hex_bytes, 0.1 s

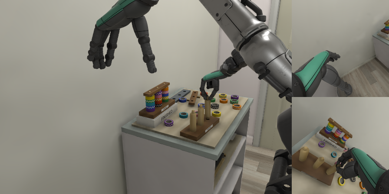R 259 391 986, -6 100 5, -76 -8 65, 3, tips 15 39 123, 23 57 125, 6 57 124, -10 43 56, -22 42 51. L -43 110 478, 0 100 0, 83 0 -55, 96, tips 15 12 123, 21 -106 124, 4 -106 125, -13 -107 122, -28 -104 102. Base. Camera 532, -2 36 93, 100 5 0

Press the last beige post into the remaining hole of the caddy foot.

7FD802825800800800FFF800800800800800800800800800800800800800800800800800800800800800000800800800800800800800800800800800800800800800800800800
